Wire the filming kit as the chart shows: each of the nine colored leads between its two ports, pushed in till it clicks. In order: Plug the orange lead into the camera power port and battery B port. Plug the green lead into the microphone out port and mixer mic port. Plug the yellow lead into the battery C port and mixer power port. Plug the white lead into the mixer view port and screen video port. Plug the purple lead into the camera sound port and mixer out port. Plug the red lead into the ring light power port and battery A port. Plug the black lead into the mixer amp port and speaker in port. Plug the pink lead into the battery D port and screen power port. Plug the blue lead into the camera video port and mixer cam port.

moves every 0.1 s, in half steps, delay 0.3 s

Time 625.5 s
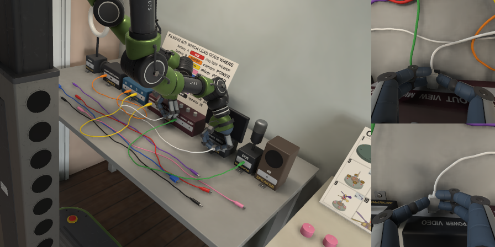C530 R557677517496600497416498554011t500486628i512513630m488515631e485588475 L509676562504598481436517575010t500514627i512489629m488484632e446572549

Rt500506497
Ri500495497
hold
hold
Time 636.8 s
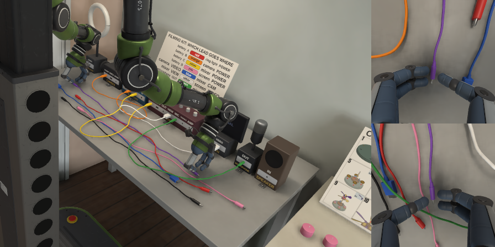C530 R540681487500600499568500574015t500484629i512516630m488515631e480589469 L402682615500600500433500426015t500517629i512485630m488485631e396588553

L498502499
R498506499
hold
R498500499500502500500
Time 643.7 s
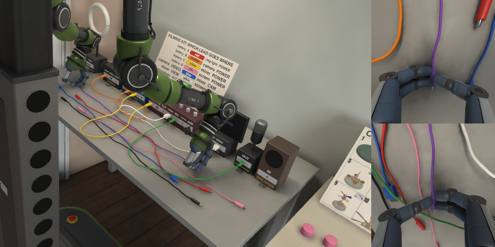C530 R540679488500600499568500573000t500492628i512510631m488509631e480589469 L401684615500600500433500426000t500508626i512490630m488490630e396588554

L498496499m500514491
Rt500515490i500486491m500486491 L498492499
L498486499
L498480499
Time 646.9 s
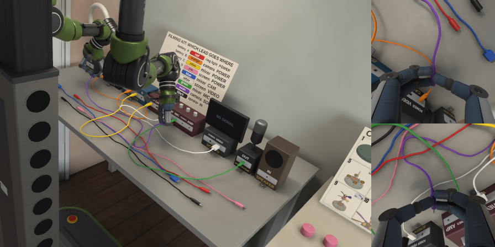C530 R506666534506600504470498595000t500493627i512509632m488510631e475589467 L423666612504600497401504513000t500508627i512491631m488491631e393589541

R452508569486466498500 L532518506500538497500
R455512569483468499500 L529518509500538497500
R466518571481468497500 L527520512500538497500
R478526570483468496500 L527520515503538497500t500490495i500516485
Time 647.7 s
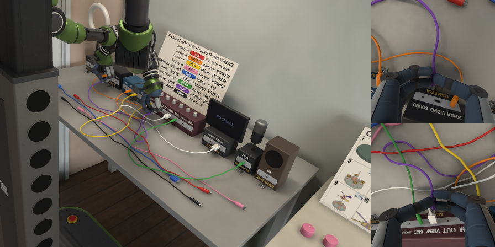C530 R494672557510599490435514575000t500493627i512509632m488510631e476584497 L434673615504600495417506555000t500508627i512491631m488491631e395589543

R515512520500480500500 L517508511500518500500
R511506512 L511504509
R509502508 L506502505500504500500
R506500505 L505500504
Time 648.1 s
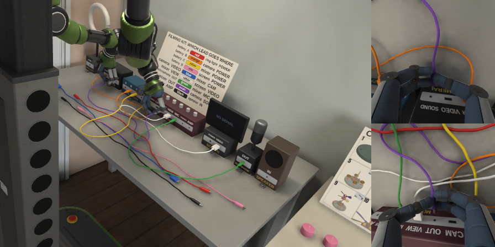C530 R497675563512599489423516562000t500493627i512509632m488510631e476581504 L437675618505600494427508568000t500508627i512491631m488491631e397589545

R505500504 Lt500490496i500517485m500515489
L503498500
hold
L501498498
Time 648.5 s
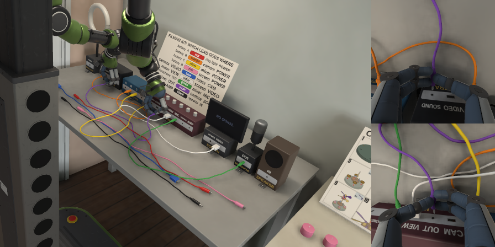C530 R498676564512599490422516561000t500493627i512509632m488510631e476580506 L438676619504600494428508569000t500508627i512491631m488491631e398588547

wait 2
R509500502501504498500 L506500505504502498500
R515500507501506498500 L512500513508502496500
R515500510 L516500516t500491497i500517484
R510500506 L512498513
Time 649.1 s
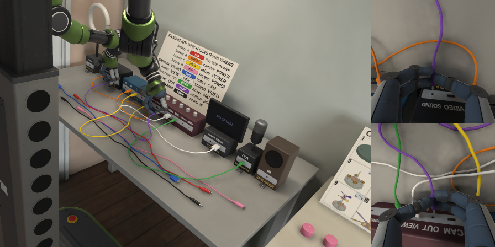C530 R498676565512599490422516561000t500493627i512509632m488510631e476580507 L439676619504600494428508569000t500508627i512491631m488491631e398588547

R508498506 L509496511
R508498506 L509496508
R508496506 L509496508
R508496506 L511496509
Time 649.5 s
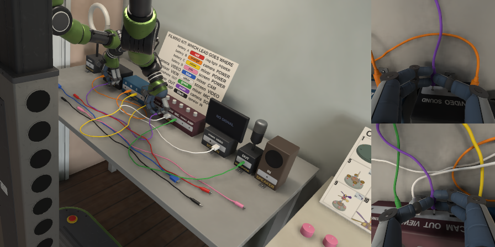C530 R500676566512599490424516563000t500493627i512509632m488510631e477578510 L441676621506600497429506570000t500508628i512491631m488491631e399588548

R511496509
R509496511
R508496509 L506496505
hold
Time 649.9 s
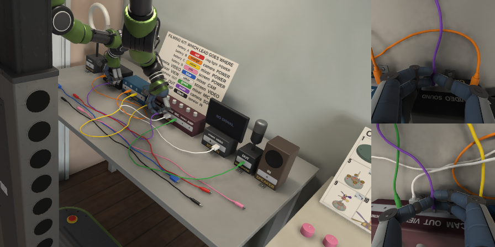C530 R501676567512599490424516563000t500493627i512509632m488510631e478577511 L442676622506600497429506570000t500508628i512491631m488491631e400588549

hold
hold
R502498501 L503498503
R501498498t500511493i500488493m500488493 L500498500t500493498i500513490m500511492
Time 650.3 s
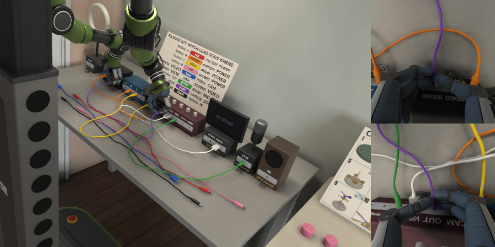C530 R502676568512599490424516563000t500493627i512509632m488510631e478577513 L442676622506600497429506570000t500508628i512491631m488491631e400588549

R500498497t500504498i500496498m500496498 L500498497t500498499i500505496m500504497
Rt500499500i500501500m500501500 L500498497t500501500i500499500m500499500
R498500496t500498500i500502500m500502500 Lt500502500i500498500m500498500
Rt500496500i500503500m500503500 L500500497t500503500i500496500m500496500
R497504495500502500500t500495500i500504500m500504500 L498504496497498500500t500504500i500496500m500496500
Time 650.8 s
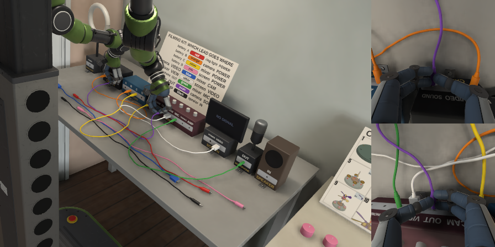C530 R502676568512599490424516563000t500492627i512510632m488510632e478577512 L442676622506600497429506570001t500509628i512491631m488491631e400588549

R497508495499504502500 L498510493496496502500
R497508495i500503499 L497508495496496502500
Rt500502502i500494499m500494499 L498504496t500497501i500505500m500505500
R500502497 L500500497
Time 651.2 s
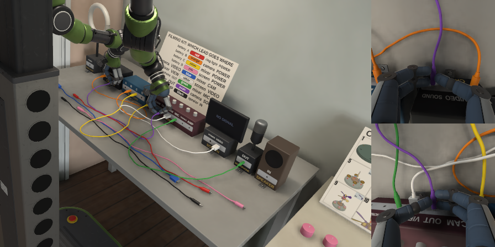C530 R502676568512599490424516563008t500488627i512513632m488514632e478577512 L442676622506600496429507570008t500513628i512487631m488487631e400588549

Rt500500502i500494499m500494499 L501500498t500496501i500506500m500505500
Ri500499499m500499499 Lt500501500i500501499m500501499
Rt500507495i500495496m500494496 Lt500493495i500505496m500506496
Rt500514490i500490493m500489493 Lt500487490i500510493m500511493
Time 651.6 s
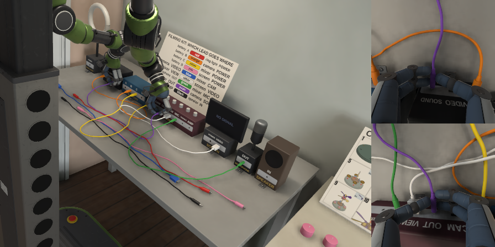C530 R502677567512599489425516564006t500488629i512510632m488511632e478576513 L442677622505600495428507569006t500512630i512489631m488489631e401588550

R503498500t500518487i500486491m500485491 Lt500482486i500513491m500514491
R503496503 L502496501t500484488i500513492
R506496505 L505494504
R511494512 L511494509
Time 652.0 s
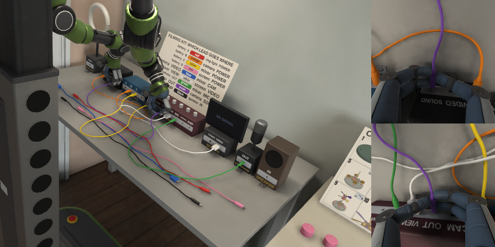C530 R502678567511599489425516564003t500490627i512509630m488510631e478576514 L442678622505600495428507569003t500510627i512490630m488490630e401588550

R516494516 L517494514
R519492521 L520494520
R522494524 L523492522
R519492524 L523492522
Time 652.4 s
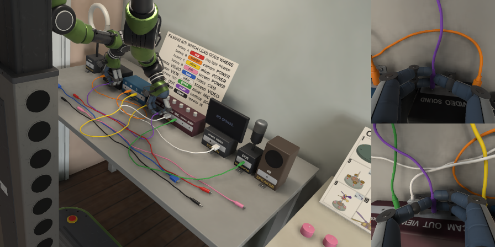C530 R502677568511599489425516564002t500490627i512509630m488510631e478575515 L442677622505600495428507569002t500509626i512490630m488490630e402588551

L519492518
L517490514
R514490517
R510492513 L512492510
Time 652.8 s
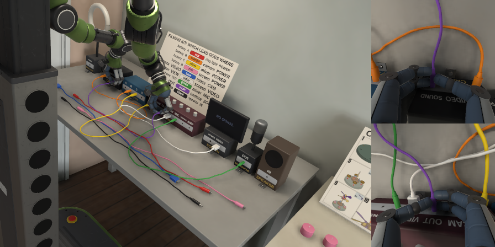C530 R503677569511599488425516564002t500491627i512509630m488511631e479573518 L443677623505600494428507569002t500509626i512490630m488490631e403587553

R505496507 L507494504
R500502500 L503498500
R497504495 L500500497
R497502495 L501500496
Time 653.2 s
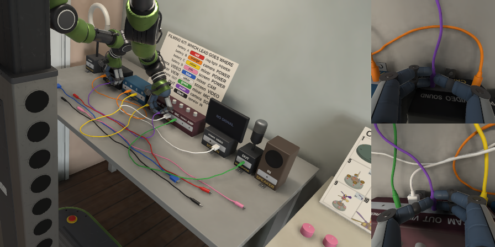C530 R503677569512599489425516564000t500493625i512509630m488510632e479574517 L443677623505600495428507569002t500509626i512490630m488490631e403587553

hold
hold
hold
Rt500512492 Lt500486491
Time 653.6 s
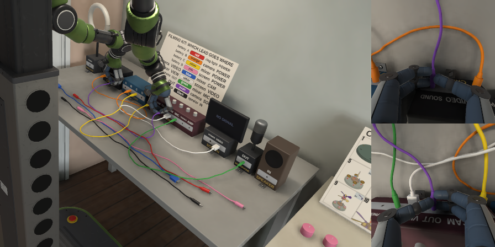C530 R503677569512599489425516564000t500493625i512509630m488510631e478575515 L443677623505600495428507569002t500509626i512490630m488490630e402588552

R500502497t500507496i500490494m500490493 L503498500t500491494i500509495m500509494
Rt500498501i500499498m500498497 Lt500499500i500501499m500501498
R500500497t500492504i500505500m500505499 L501496498t500506503i500495501m500495500
R500496497t500491504i500507500m500506499 L501492498t500507503i500494500m500495500
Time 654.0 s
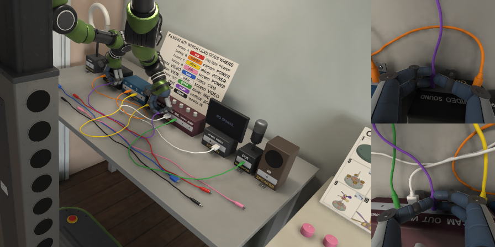C530 R503677569512599489425516564000t500493625i512509630m488510631e478575515 L443677623505600495428507569002t500509626i512490630m488490630e402588551

R500490494t500491504m500506500 L501488498t500508503i500494500m500495500
R498478490t500494502 L500484497
R493466481t500498500 L498480493t500502500i500498500
R483458449 L493470484
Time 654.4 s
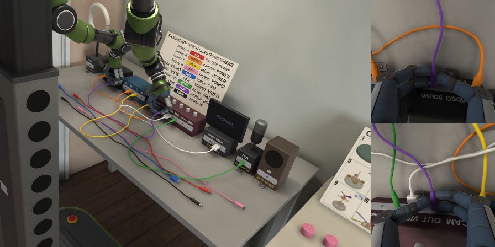C530 R503677569512599489425516564014t500484629i512515630m488515630e478575515 L443676623505600495428507569014t500516629i512485630m488485630e402588551

R478454411501502498500t500501500 L488464474500498500500
R490464379503508500500 L487464463500490500500
R508478366503516500500 L486468454502480501500
R537492366503526503500 L487478447500468503500
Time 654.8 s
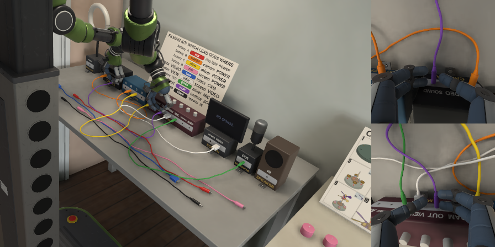C530 R500669560512599490425516565018t500482630i512516631m488517630e477582501 L442671621505600495427507568018t500518629i512483630m488483630e400588548

R558498371503532503500 L487486447500462503500
R572500377504534501500 L488494446499458502500
R576502378503534500500 L487496444499456502500
R576502378503536500500 L486498442499456502500
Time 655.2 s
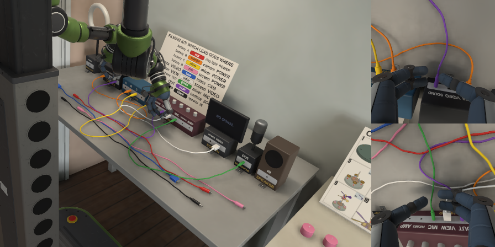C530 R505668541509599490433513573017t500482630i512516631m488517630e477588478 L440668614505600496418506557018t500518629i512483630m488483630e396589544

R575502377503536500500 L486498442500456503500
R575500377504536498500 L489498441497458503500
R575500380504534498500 L491498443497458503500
R575500380504534498500 L491500443499456502500
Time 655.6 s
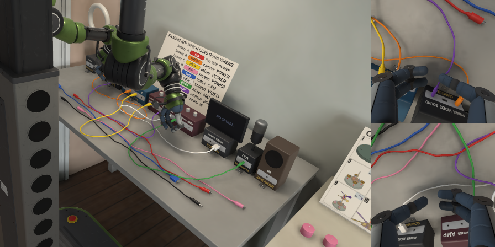C530 R518668521506599491450511586017t500482630i512516631m488517630e474589464 L438668604505600498406506534018t500518629i512483630m488483630e393589540

R576502381503534500500 L491502443499456502500
R576502378503534500500 L491502443499456502500
R576502378503534500500 L491502443500458500500
R576500378503536500500m500499500 L489502441501458496500
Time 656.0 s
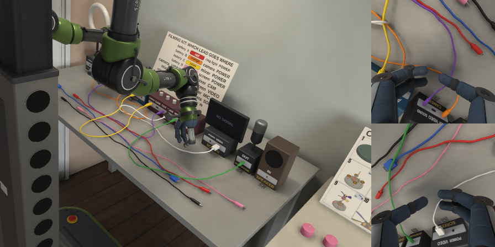C530 R531668500504600493468508594017t500482630i512516631m488517630e469588459 L436668595504600499400504509018t500518629i512483630m488483630e390589538

R576500378503536500500 L489500441502460491500
R576500378503536500500 L488502440503460490500
R576502378503534500500 L489500441503458490500
R576502378503534500500 L489502441502456491500
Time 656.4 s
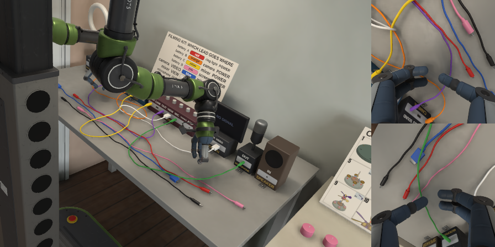C530 R544669480502600495488505599017t500482630i512516631m488517630e467588463 L435668585506600501401506484018t500518629i512483630m488483630e385588534

R576502381503534500500 L491502443501454493500
R571502390503534500500 L491502443500454494500
R564502402503534500500 L492502444498454499500
R547504425501532498500 L491504448497454500500
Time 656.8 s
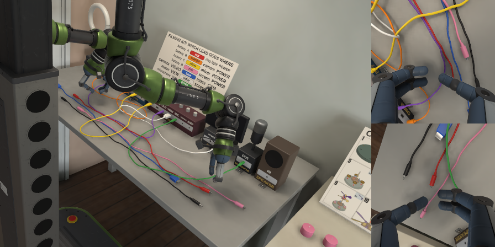C530 R556669460500600498509502600017t500482630i512516631m488516630e476589467 L433668575510599505409511460018t500518629i512483630m488483630e378587529

R531506448500528500500 L492506454495456503500
R516508472500518500500 L493508465495460503500
R507506485 L495508478495466503500
L496508486496476502500
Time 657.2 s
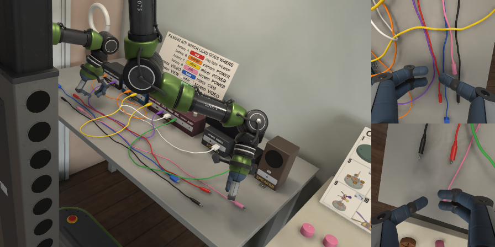C530 R566670446500600500529500596017t500482630i512516631m488516630e488588466 L432669566508599507425511435018t500518629i512483630m488483630e373586527

R500502497 L496506492
hold
L497502497
R498498499
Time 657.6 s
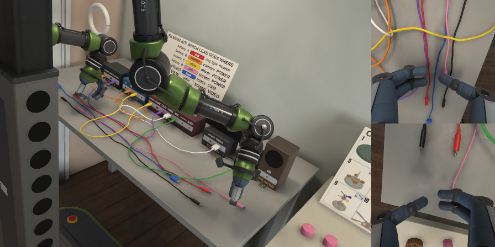C530 R567671445500600500531500595017t500482630i512516631m488516630e490587466 L432670563506600506434508425018t500518629i512483630m488483630e373585527

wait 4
R497498500 L497500500
hold
hold
R497498500 B501504500
B502515500
B505531500
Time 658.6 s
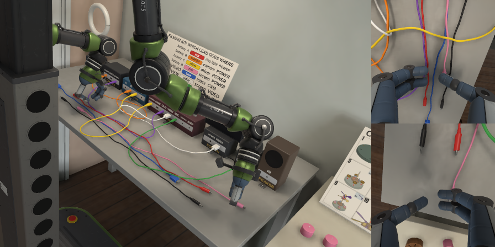C530 R567671444500600500531500595017t500482630i512516631m488516630e490587466 L432671563506600505434508425018t500518629i512483630m488483630e373585526

B507544500
B508552500
B508554500
B507550500
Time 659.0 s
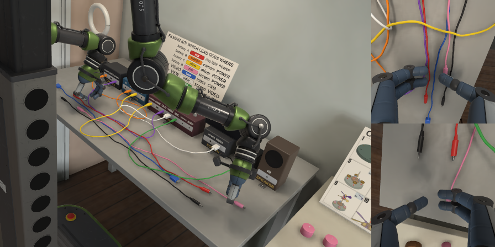C530 R562672450500600501531500595017t500482630i512516631m488516630e483588475 L427670569506600506434508425018t500518629i512483630m488483630e366585535

B506539500
B504523500
hold
hold
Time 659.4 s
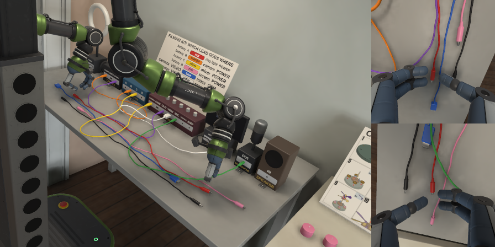C530 R545670471501600499531501595017t500482630i512516631m488516630e470587491 L410671589507600505434508425018t500518629i512483630m488483630e352585552

hold
hold
hold
hold
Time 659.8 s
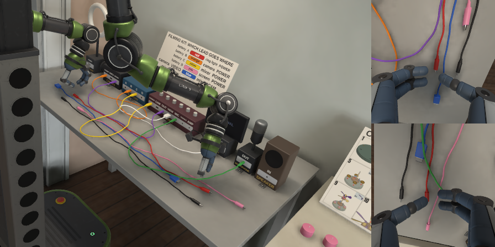C530 R545671471500600500531500595017t500482630i512516631m488516630e469587492 L410671589506600506434508425018t500518629i512483630m488483630e351585553

hold
hold
hold
R521508478 L500522497495502506500
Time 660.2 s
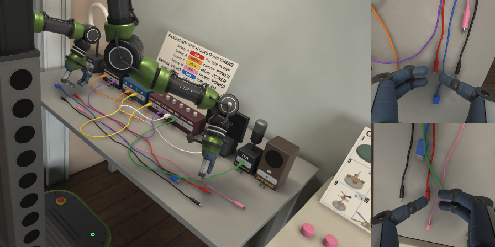C530 R545671472500600500531500595017t500482630i512516631m488516630e469587492 L410671590506600505434508425018t500518629i512483630m488483630e351585553

R539514463 L497542500490502512500
R546528458 L496544502490502512500
R538536467 L496528502
R522532480500500500500 L497512500
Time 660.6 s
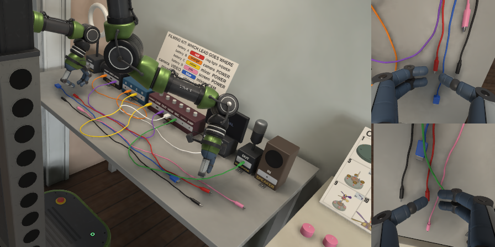C530 R548672469500600500531500595017t500482630i512516631m488516630e472587492 L410674589503600503433505426018t500518629i512483630m488483630e354586555

R509520489
R502508494 L498502499
hold
R498500499
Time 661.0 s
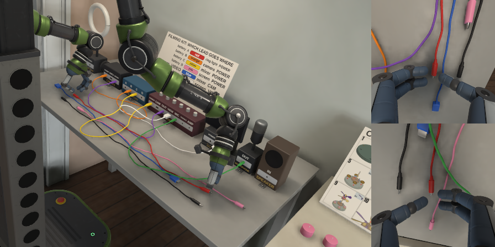C530 R553677464500600500531500595017t500482630i512516631m488516630e481585490 L410678590500600500433500426018t500518629i512483630m488483630e357587557

hold
hold
hold
R497498500
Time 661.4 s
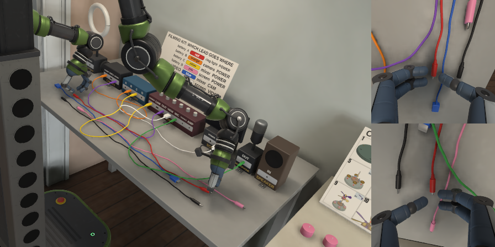C530 R553678464500600500531500595017t500482630i512516631m488516630e482584490 L410678590500600500433500426018t500518629i512483630m488483630e357587557

hold
R490500502500502500500 L497502497
R479506506500506500500 L495506493
R470516511500510500500 L496514489
R464526512500514500500 L497522485500502500500
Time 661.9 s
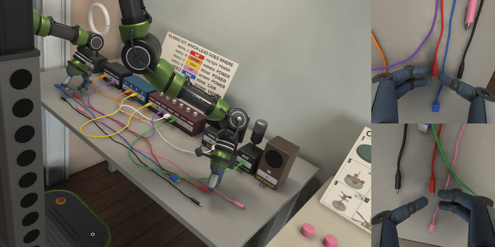C530 R553678464500600500531500595017t500482630i512516631m488516630e481584490 L410678590500600500433500426018t500518629i512483630m488483630e357587557

R468532510500514500500 L497528485
R479528506500514500500 L498530490
R490520502500510500500 L497524495
L498518499
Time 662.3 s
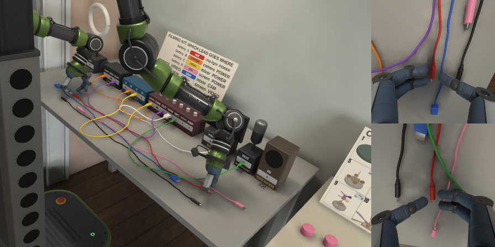C530 R548682466500600500538500593017t500482630i512516631m488516630e479585490 L410681588500600500432500426018t500518629i512483630m488483630e357587558

L498512499
R499506502 L498510499t500500501
R499506502 Lt500501502
Lt500502502
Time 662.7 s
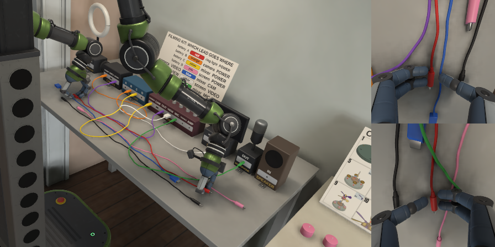C530 R547684466500600500542500591016t500483629i512516631m488516630e481585490 L409684587500600500432500426017t500517628i512483630m488483630e358587558

Rt500503501i500495500m500495500 Lt500500501i500502500m500502500
R497506503 Lt500498500i500503499m500503499
Rt500503501i500495500m500495500 Lt500497499i500504498m500504498
Rt500503501i500495500m500495500 Li500503499
